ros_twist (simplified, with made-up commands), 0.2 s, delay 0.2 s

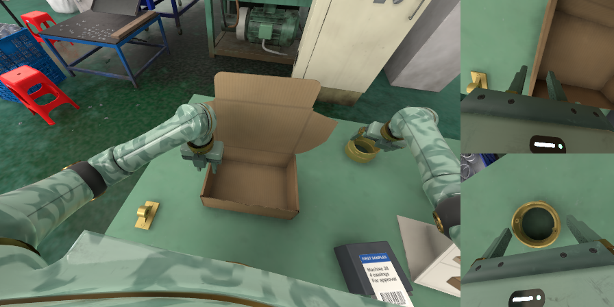R 651 -433 77, 40 -11 -91, -28 -96 -1, 110. L 392 145 120, 1 -1 -100, 4 -100 1, 40. Base. Head 11 54. Camera 123 14 608, 57 12 -81, 20 -98 0

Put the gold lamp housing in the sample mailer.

right_twist: {linear: {x: 0.001, y: 0.001, z: -0.036}, angular: {x: 0.00, y: 0.00, z: 0.00}}
right_gripper: {position: 0.110}
left_twist: {linear: {x: 0.000, y: 0.000, z: 0.000}, angular: {x: 0.00, y: 0.00, z: 0.00}}
left_gripper: {position: 0.040}
cmd_vel: {linear: {x: 0.000, y: 0.000}, angular: {z: 0.00}}
head: {pan: 0.00, tilt: 0.00}
